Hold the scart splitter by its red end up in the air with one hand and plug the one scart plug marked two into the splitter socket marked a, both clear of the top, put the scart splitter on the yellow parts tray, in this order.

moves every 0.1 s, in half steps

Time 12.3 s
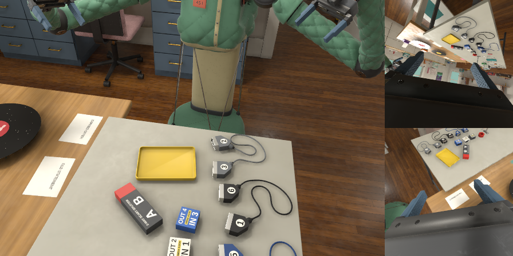C541 R410600484557561445444480420110e351648606 L595597478430562464549504413110e696660547

R500498502500500500460 L500498502500500500460
R505506489 L492506497
R518516468502502500500 L479518487500502498500
R529528447 L467528476
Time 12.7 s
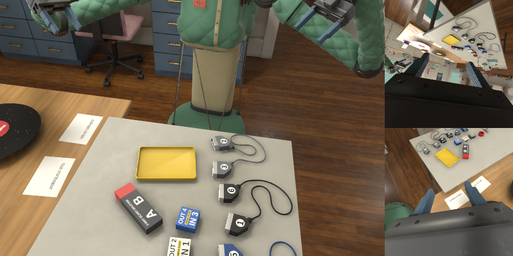C541 R413603479557562445444481420070e353649603 L592600476431563464548503412076e696661546

R537536430502504500500 L458536469500504498500
R540538422504506500500 L450542466500504498500
R542538423506506501500 L448542465500504496500
R544538421506506501500 L446542465500506496500e461518459
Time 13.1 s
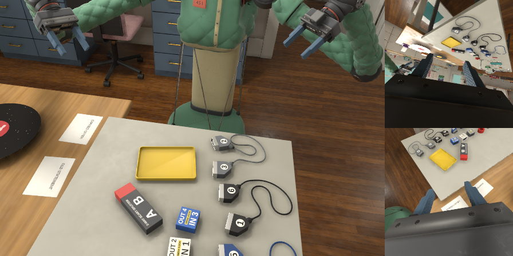C541 R420611464555564446441483421070e359651590 L583609469431564467546503411070e692662541

R542538419504506500500 L444542463500506496500e453524456
R542538419504506500500 L442542463500506496500e451524456
R542536419506508501500 L444540463499506496500e451522458
R544536419506508501500 L444542463499506494500e449524457
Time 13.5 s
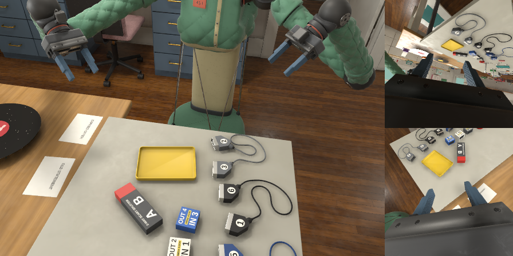C541 R431621443552567447438487423070e369652576 L570620459432567471541502409070e683666533

R544534421506508501500 L446540463501506494500
R542536419506508499500 L444540463501506494500
R542538419506508501500 L444542463500506496500
R542538419506508501500 L444544463500506496500
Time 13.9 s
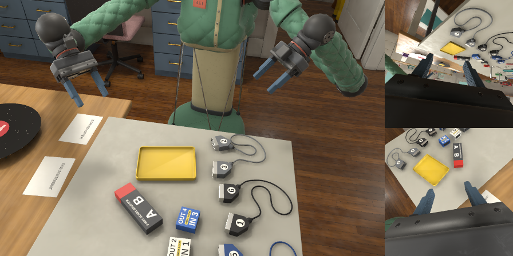C541 R440629425549570448434491426070e379651562 L558630450433570475537501407070e673670525

R542538419506508501500 L446546463501508494500
R542542421506508501500 L446546465501508494500
R540540422506508501500 L448548465501506494500
R540544422506508501500 L448550465501506494500e443524473
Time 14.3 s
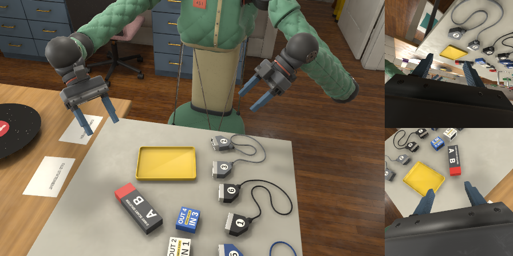C541 R449639407546572449430495429070e392649549 L546641442435573479531501405070e663673519

R540546422506510501500 L452552466501506494500e444526477
R537548426506510501500 L455550470499506496500
R537550432506508501500 L463548475499506496500
R531552441506506501500 L468544482500504496500
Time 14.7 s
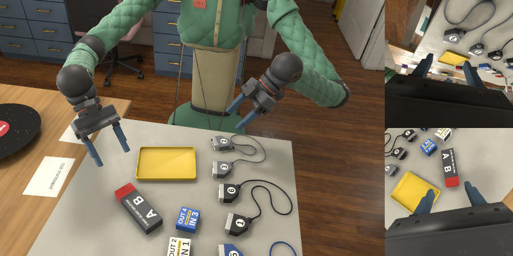C541 R457651391543575451426498432070e407646538 L538652435437576483527500404070e654677516

R524546453504506500500 L476536485500504496500
R516538466502506500500 L481530490
R511532477502504500500 L487524494
R505520489 L490518499
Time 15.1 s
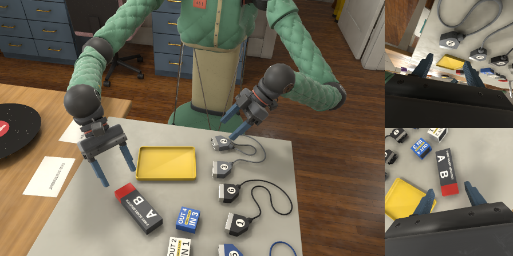C541 R461659383542577451424500435070e416645533 L534659433438576484525500403070e650679515

R502506496500502500500
R498498502 L500498502
Re524500489
L500496502
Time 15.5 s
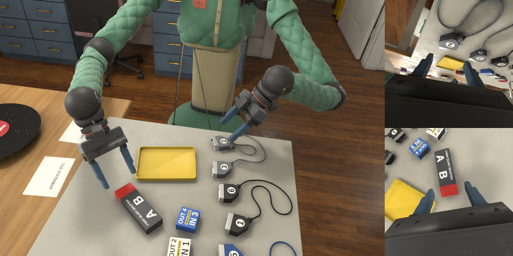C541 R461660383542577451424500435070e417646532 L534660433438576484525500403070e650679515

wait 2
R500496504
hold
L498492504
hold
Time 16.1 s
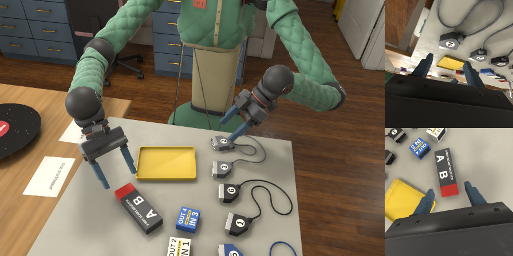C541 R461660383541577451424500435070e417646532 L534660433438576484525500403070e650679515

L498494504
hold
hold
R504512500 L493514505500504498500
R510530499 L487532508500506498500
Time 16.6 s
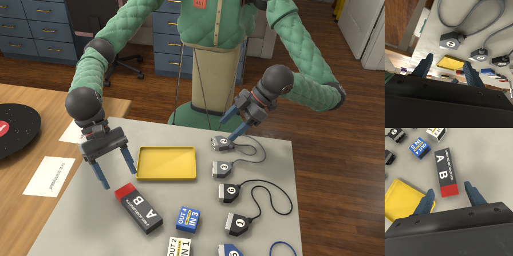C541 R461661383542577451424500435070e417646532 L533661433438577484524500403070e650679515

R508542499 L487542506500504500500e485526510
R504540500 L493542505e488528513
R500532504 L498536504
R500524504 L498524504
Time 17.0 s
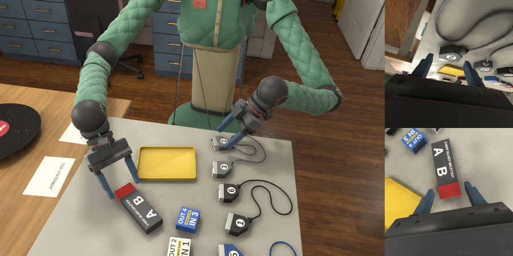C541 R463669382542577451424500435070e419650533 L532669434438577486523500403070e649684518

R498518504 L498518504
R500512504 L500514502
L500506502
R500498502
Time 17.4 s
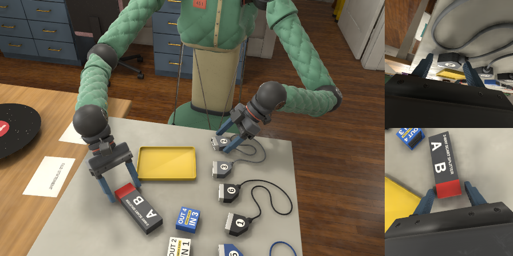C541 R463674382542577451424500435070e419652533 L532674434438577486522500403070e650685519

L498496502
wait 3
R498494504
R497492506
R497492506
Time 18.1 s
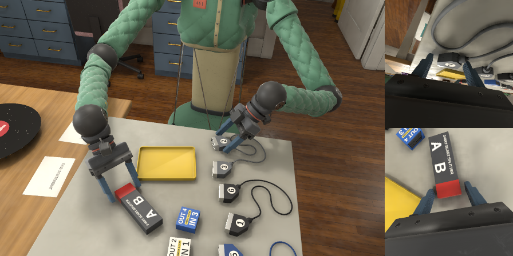C541 R463673382542577451424500435070e419652533 L531674434438577486523500403070e650685519

hold
hold
R500496502500498500460 L500496502500502500460
R500496502500498500460 L500496502500502500460
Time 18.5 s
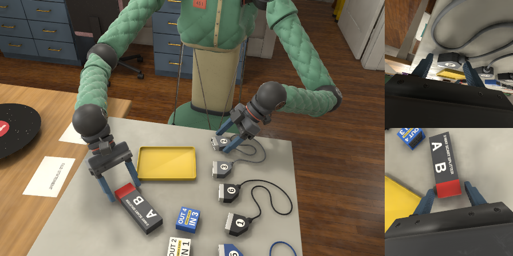C541 R463673382542577452424500435070e419652533 L531674434437577486522500402066e650685519

R498496504500500498460 L500496502500500500460
R498496504500500498460 L500496504498500500460
R500496504498500500490 L498496504498500500490
R500496502498500500490 L498496502500500500490
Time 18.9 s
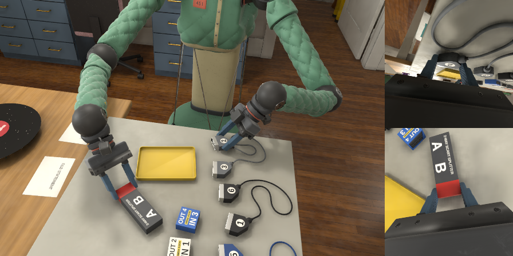C541 R463673383542576451424500435049e419652533 L531674434437577486522500402050e650685519

R498494504500500500490 L500490502500500500490
R500486504 L500468504
R501476506 L498448504496502498500
R501468510 L496444503487508492500
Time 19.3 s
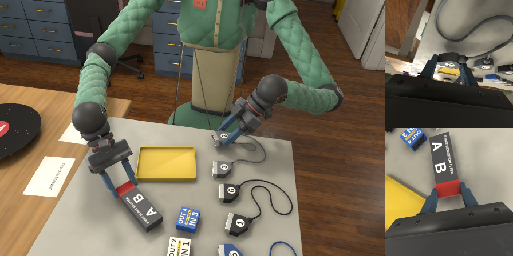C541 R463671383542577452424500435049e418651533 L531667434438577485521497402050e650683517

R502464516500500498500 L496450503477512489500
R505462523502500496500 L498456502471516488500
R508464529507502493500 L498460502471518486500
R512466536511502491500 L496464501469518486500e494484485
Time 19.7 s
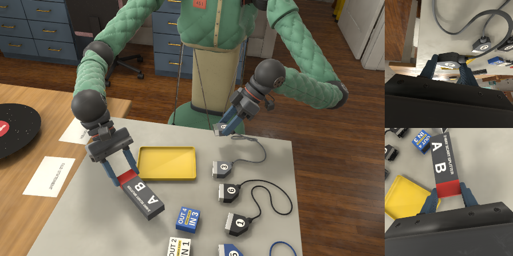C541 R464664388544577454424505436049e415650534 L531658434443579476507476403050e651676513

R511468540513500490500 L496466503469518486500e493488489
R513470540515500490500e511500495 L496468503469516486500e497486490
R513472540515502490500 L496470501469516486500
R515474542515502490500 L496470501469518486500
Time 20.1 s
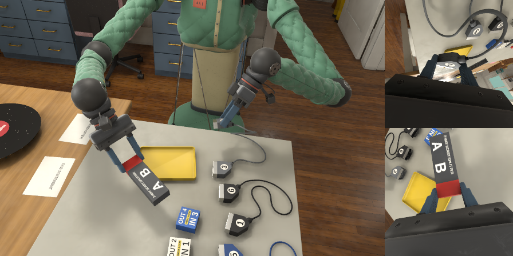C541 R467658396549578462424518438049e413651536 L530652434447577465492454412050e652672511

R513474542513500490500 L496470501469518486500
R513476542513500490500 L496472503469518486500
R515478542516502488500 L494472501467518486500
R513478542516502488500 L494474501469518486500
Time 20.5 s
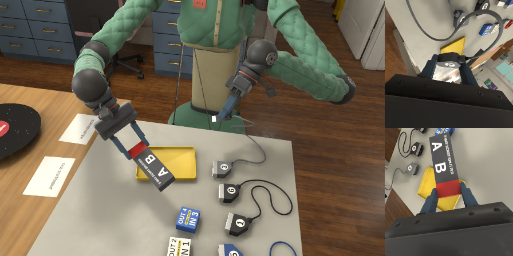C541 R471654405555578470425530441049e411652537 L529647434449573454475437427050e654668510

R513480542515500490500 L496474503469518486500
R513480542515500490500 L494474503469518486500
R515480542513502490500 L494474501469516488500
R513482540513502490500 L494476501469516488500
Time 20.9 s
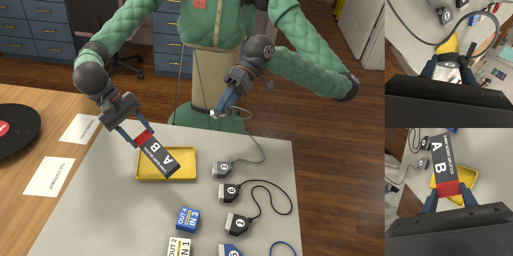C541 R474650413560576478427542446049e409653539 L528642434450566445460425447050e657665510

R513482542515500490500e512514499 L494478503469518486500
R515480542516500488500 L494476503469518486500
R517482542514500488500 L492476503469518486500
R513482540513502490500 L492478503469518486500
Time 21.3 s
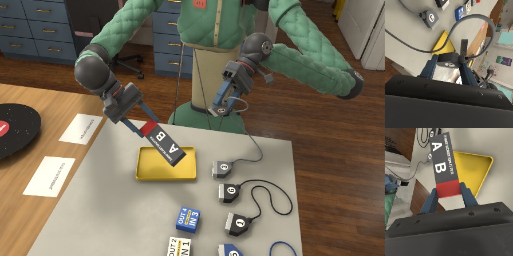C541 R477647422567573485431553451049e408657541 L527638434448558437446421471050e660662511

R513482540515502490500 L492478503467518486500
R515482540515500490500 L494478503467518486500
R515482542513500490500 L492478503469518486500
R513482540513502490500 L492478503469516488500
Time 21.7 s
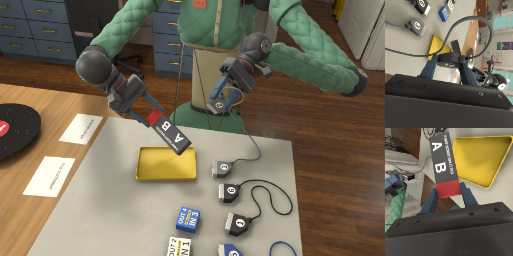C541 R481644430572569492434563459049e407660543 L525634434445548432436423498050e663659512

R515482542516502488500 L491480505469518486500
R515482540516500488500 L491484505469518486500
R515482540513500490500 L489482505469518486500
R515482540513502490500 L489482505469518486500
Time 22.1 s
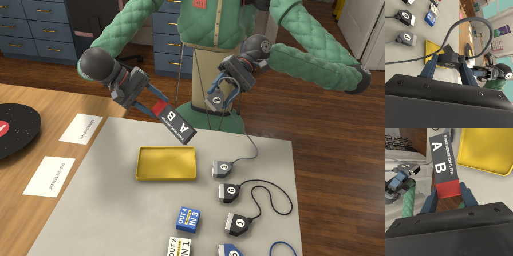C541 R484641437576565498439571466049e407663545 L524631435441539430431431520050e666657513

R515482540513502490500e514522504 L489484505469518486500
R516482536513500490500 L489486505467518486500
R516484532511500491500 L489486505467518488500
R511486526509500493500 L487488504469518488500
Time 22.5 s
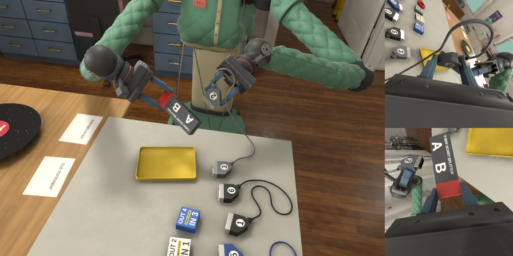C541 R488638445581559504444579474049e408667546 L521629435434527430429448547050e669655514

R509486523509500493500 L487490504469518486500
R507488521507500495500 L487492504471516486500
R508490519507500495500 L487496504473514489500
R506488517505500495500 L487498504477512491500
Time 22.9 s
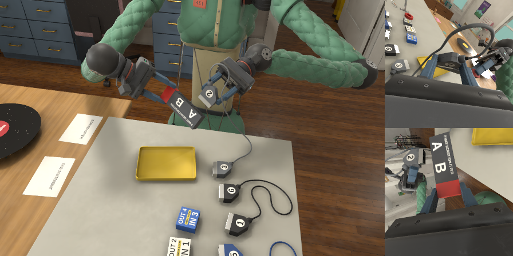C541 R490636449583555507447582479049e408669547 L519628435428519433431466564050e671653515

R506490515504500497500 L489500505483510492500
R506490513504500497500 L494500503489508495500
R505490511 L496500503493506495500
hold
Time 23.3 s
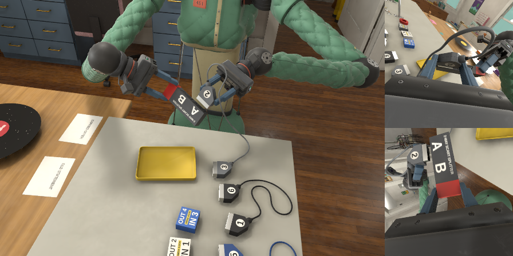C541 R492635451584554508448584481049e408670548 L518629436425517436434474570050e672651515

R500496504 L498496504498500500500
L498496502
hold
hold
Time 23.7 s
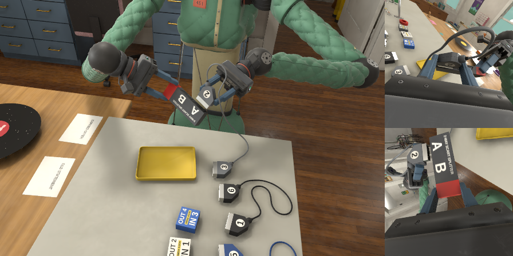C541 R492635451584554508449584481049e408670548 L518629436425517436434474570050e672652515

L494500501498500498500
L488502499496498498500
L488502497
R498496502500502498500 L492502497
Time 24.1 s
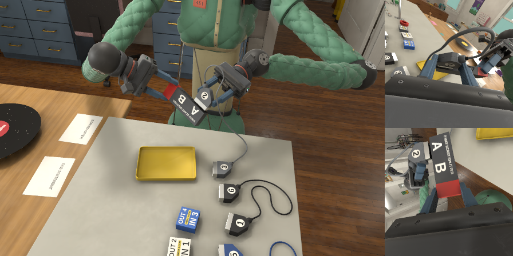C541 R492635450584554508449584481049e408670548 L516630435426516435433476570050e670653514

L496500501498500500500
L498498504
hold
hold
L496498501
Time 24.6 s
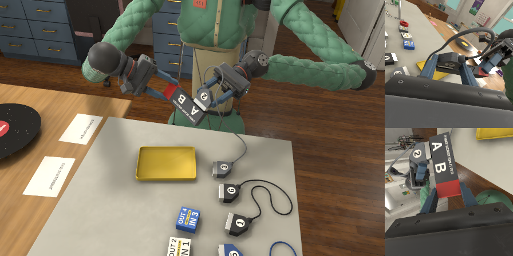C541 R492635451584553508449584482049e408670548 L516630435426516435433476570050e670653514

hold
L496498501500502498500
L498500502
L498500502500500500500
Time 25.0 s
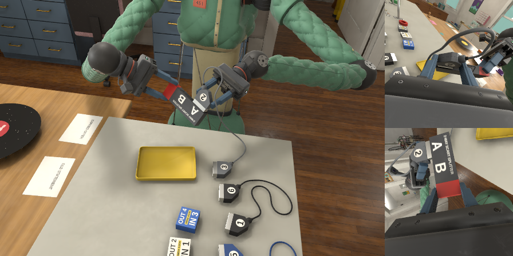C541 R492635450584553508449584482049e408670548 L515631434426517435433477571050e670653514

L496502501
L494502501
L496502501
hold
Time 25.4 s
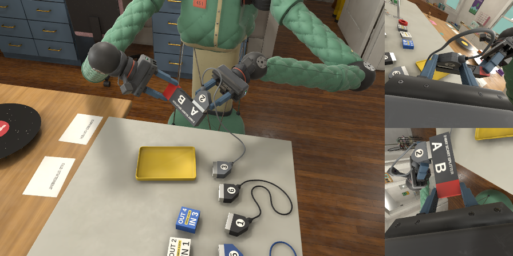C541 R492635450584554508448584482049e408670548 L515632434426516435433476571050e669654514

hold
R500494504498498498500
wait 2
R500494504497498494500 L496500501
R501492504495496491500 L494504499
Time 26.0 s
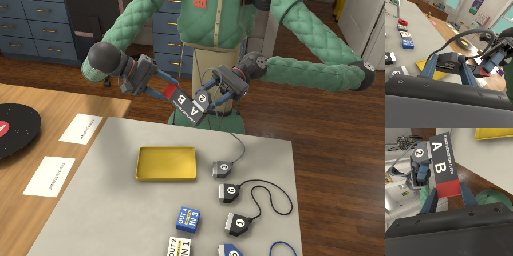C541 R492635450584554508448583482049e408670548 L515632434426516435433476571050e669654514

R501492504495494491500 L492506499504502500500
R501490504495494491500 L494506497506504503500
R503490504495494491500 L494504501499500496500
R503488506495494491500 L492504503493494491500
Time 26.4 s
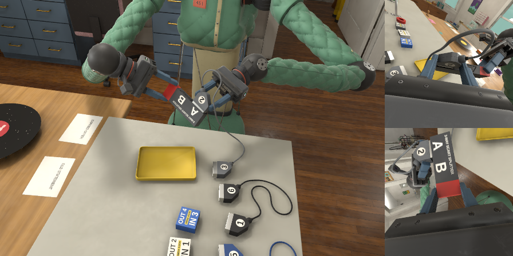C541 R492635450585552508450584481049e408671548 L514632434425516436434476571050e669654514

R501488506495494489500 L492504501498498498500
L494504497507506505500
L494504499502502500500
L494502503495494491500
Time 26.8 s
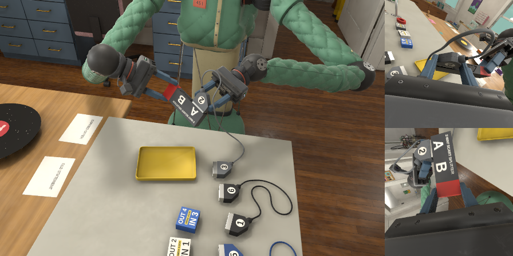C541 R492635450586551508451585480050e408671549 L514633433425516436434476571050e669654514

L492504501500498498500
L494504499507506507500
L494504499502502500500
L494504503495496491500
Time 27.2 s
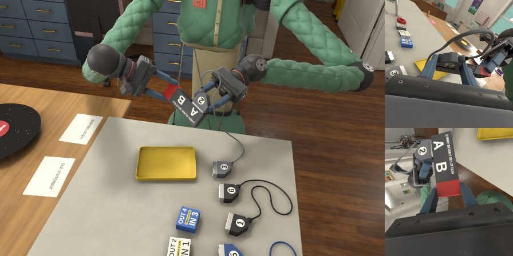C541 R491635450585551508451585480050e408671549 L514633433425516436434476571050e668655514

L492504501500500498500
L494506499507504507500
L494504501502502500500
L494502503495496491500
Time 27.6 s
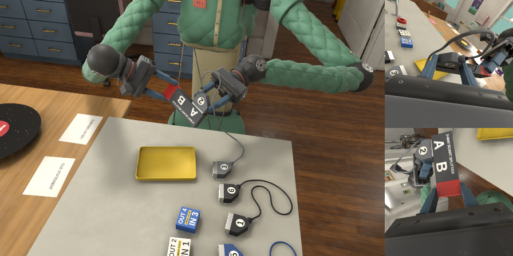C541 R491635451585551508451585480050e408671548 L514633433425516435434476571050e668655514

L492502501500500496500
L494504499507506505500
L494502501502502500500
L494502503495494493500
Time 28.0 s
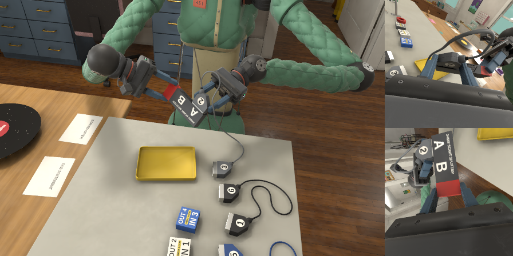C541 R491635451586551508451585480050e408671549 L514633433425517436434476571050e668655514

L494502501500498498500
L496502500507506507500
L496500501502502500500
L494500503495494491500
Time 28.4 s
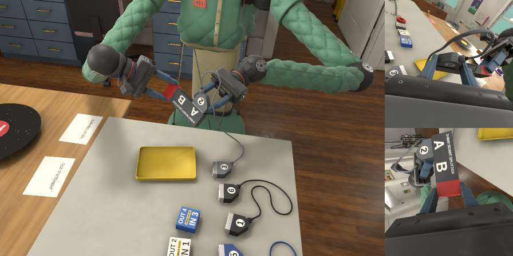C541 R492635451586551508451585480050e408671548 L514633433425516436434476571050e668655514

R501490504 L492502503497498496500
L494502499504504502500
R503490504497498496500 L498500502
R501490504497498496500 L498498504500500500500
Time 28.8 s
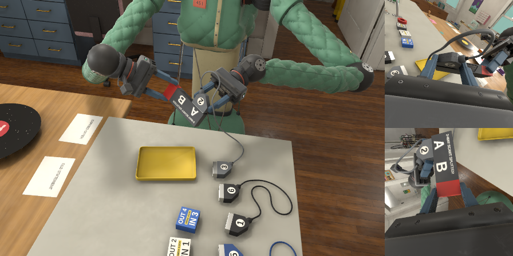C541 R492635451586551508451585480050e408671548 L514634433425517436434476571050e668655514

L496498503
R500492502499498496500
hold
hold
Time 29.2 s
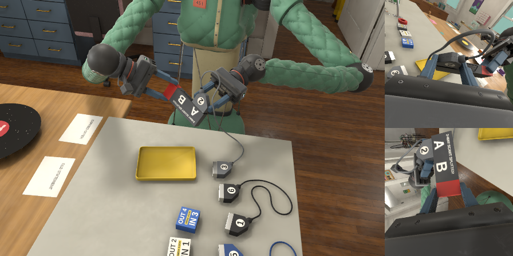C541 R492635451586551508451585480050e408671548 L514633433426517435433476570050e668656514

R500492504497496494500 L496500501504504502500
R499490506495494491500 L496500501505504505500
R501490506493494491500 L494500501500500496500
L494500503495494491500
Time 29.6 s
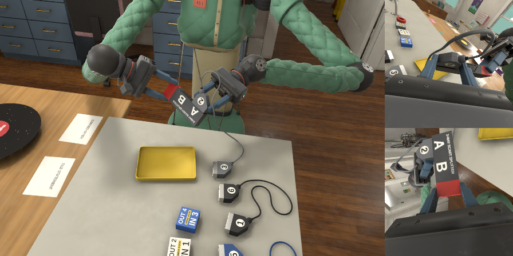C541 R491635451586550508452585479050e408672549 L514633434425517436434476571050e668655514

R501488504495494491500 L494502501500498498500
L496504498505504507500
R503488504 L496502500502502500500
L494500503495496491500
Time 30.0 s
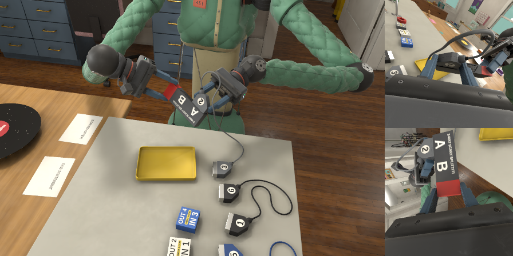C541 R492635451586550509453585478051e409672549 L514634433425517436434475571050e668655514

L494500503499498496500
L494502499504502502500
R503490504499498496500 L496500500
R501492504 L498498502500500498500
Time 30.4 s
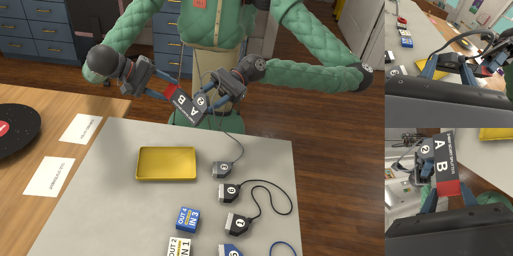C541 R492635451586550509453585478051e408672549 L514633433425517436434475571050e668655514

hold
hold
R500492504498498498500 L496500501
hold
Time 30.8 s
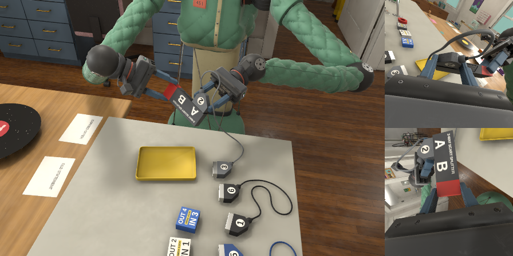C541 R492635451586550509453586478051e409672549 L514633433426517435433476570050e668655514

hold
R500494504 L498498504
R498496504 L498496504498498498500
R498496504498498500500 L500496504
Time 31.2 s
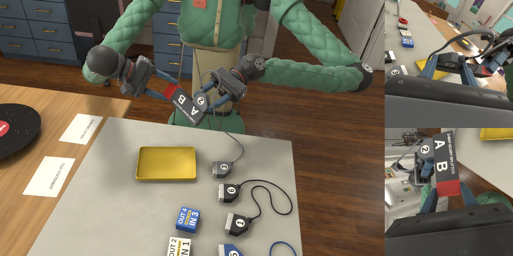C541 R491635451586549509453586478051e409672549 L514633434426517435433476570050e668655514

R498496504500500502500
hold
hold
R498496502500500498500 L498496502
R498494502498498498500
